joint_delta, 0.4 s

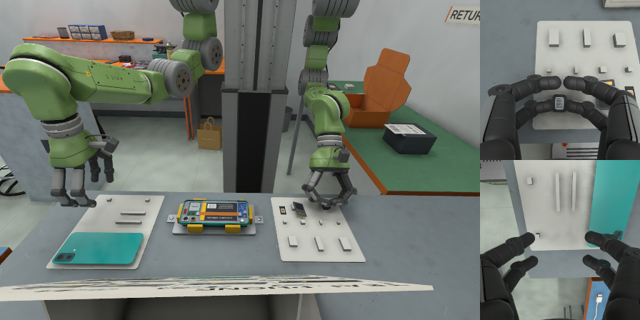R joints 26 -9 72 46 125 142 98, 476 -393 84, 0 0 -100, 100 0 0, 64, tips 18 -40 142, 18 40 142, -18 40 142, -18 -40 142. L joints -7 -52 56 96 155 73 -104, 457 166 26, 62 -1 -79, -3 -100 0, 2, tips 18 11 129, 18 -7 128, -18 -15 131, -18 15 131. Torso joints 737. Base. Camera 861 -71 440, -82 2 -57, 0 100 3

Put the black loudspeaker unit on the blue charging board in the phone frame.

R500500500500500500500501t500500500i500500500m500500500r500500500 L499494513510493520493498t500498499i500503498m500511495r500489495 B500500500
